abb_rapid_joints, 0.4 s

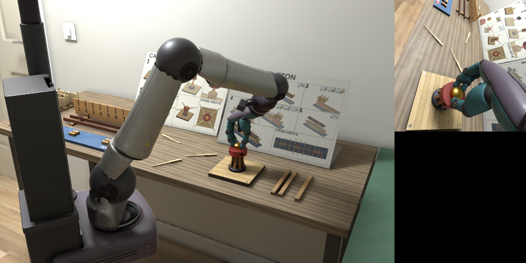R joints 27 29 38 88 20 75 -104, 486 102 905, -1 -1 -100, -27 96 0, 19, tips 15 29 124, 24 63 125, 6 63 125, -9 40 59, -21 40 54. Torso joints 516. Base. Camera -116 -873 1439, 39 83 -40, 90 -43 -1
MoveAbsJ [27.3,29.3,37.7,87.7,19.6,75.2,-104.3], vmax, fine, tool0;
g_MoveTo 18.9;
Set_thumb [14.6,29.2,123.9];
Set_index [24.3,62.8,125.3];
Set_middle [5.6,63.3,124.7];
Set_ring [-9.5,40.0,59.0];
Set_little [-21.1,39.8,53.7];
Set_torso [515.8];
Set_base [0.0,0.0,0.0];

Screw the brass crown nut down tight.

MoveAbsJ [27.7,10.3,31.7,109.1,33.1,40.7,-68.5], vmax, fine, tool0;
g_MoveTo 4.3;
Set_thumb [16.9,45.5,119.0];
Set_index [22.2,53.1,122.3];
Set_middle [5.5,57.3,121.8];
Set_ring [-9.5,41.0,57.4];
Set_little [-21.2,41.1,51.8];
Set_base [0.0,0.1,0.0];
